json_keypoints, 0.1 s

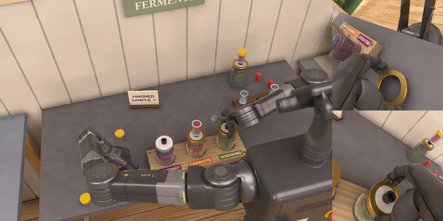R 365 53 135, 3 5 -100, 98 -18 2, 65, tips 14 7 124, 25 86 125, 6 87 124, -10 42 56, -22 41 51. L 351 493 17, 0 0 -100, 38 92 0, 67, tips 15 -7 124, 24 -89 125, 7 -89 125, -10 -43 56, -22 -42 51. Base. Camera -351 427 1134, 65 -12 -75, -24 -97 -5
{"right": {"points": [361.9, 47.2, 254.6, 323.0, 61.1, 134.1, 406.9, 45.7, 135.5], "thumb": [14.4, 6.6, 124.4], "index": [24.5, 86.4, 125.0], "middle": [6.0, 87.2, 124.5], "ring": [-10.4, 42.1, 55.9], "little": [-21.9, 41.4, 51.0]}, "left": {"points": [351.1, 492.7, 137.4, 367.3, 532.7, 17.4, 334.3, 452.6, 17.5], "thumb": [15.1, -7.0, 124.5], "index": [23.6, -88.5, 125.4], "middle": [6.6, -88.6, 125.4], "ring": [-10.2, -42.8, 55.6], "little": [-21.9, -41.6, 50.7]}, "base": [0.0, 0.0, 0.000]}

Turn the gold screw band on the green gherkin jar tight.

{"right": {"points": [361.4, 47.8, 246.8, 332.3, 65.3, 126.4, 397.6, 39.0, 127.4], "thumb": [18.9, 53.4, 113.0], "index": [22.3, 62.7, 122.2], "middle": [5.4, 65.2, 120.5], "ring": [-10.2, 42.0, 55.9], "little": [-21.5, 41.3, 51.0]}, "left": {"points": [351.7, 493.0, 137.2, 364.8, 526.0, 17.1, 337.5, 459.8, 17.3], "thumb": [16.0, -29.5, 122.5], "index": [22.8, -75.9, 125.3], "middle": [6.2, -77.0, 124.1], "ring": [-10.5, -42.3, 55.9], "little": [-21.5, -41.5, 50.8]}, "base": [0.0, -0.1, 0.000]}
